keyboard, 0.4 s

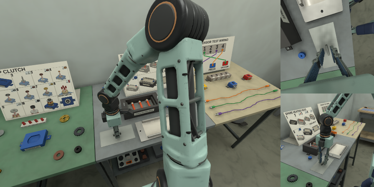R -128 622 373, -1 100 -1, 29 0 -96, 27. Base. Camera 650, 0 67 74, 100 0 0

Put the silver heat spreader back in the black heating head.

> x26
